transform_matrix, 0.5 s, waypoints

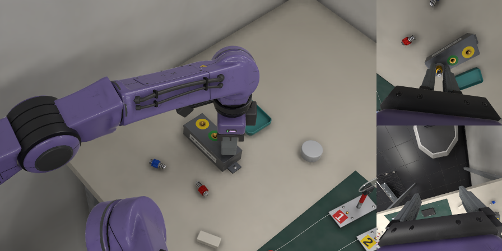R 357 -34 198, 0 0 -100, 0 100 0, 94. L 702 203 49, 6 0 -100, 57 82 3, 22. Camera 220 -324 1021, 36 49 -79, 84 -55 4
right matrix: -1.000 -0.001 0.000 0.357 -0.001 1.000 0.000 -0.034 0.000 0.000 -1.000 0.198; gripper: 0.094
left matrix: -0.818 0.572 0.055 0.702 0.573 0.820 -0.004 0.203 -0.048 0.029 -0.998 0.049; gripper: 0.022

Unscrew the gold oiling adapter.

right matrix: -1.000 -0.001 -0.001 0.357 -0.001 1.000 0.000 -0.034 0.001 0.000 -1.000 0.198
left matrix: 0.238 0.970 0.053 0.702 0.971 -0.238 -0.005 0.202 0.008 0.053 -0.999 0.049
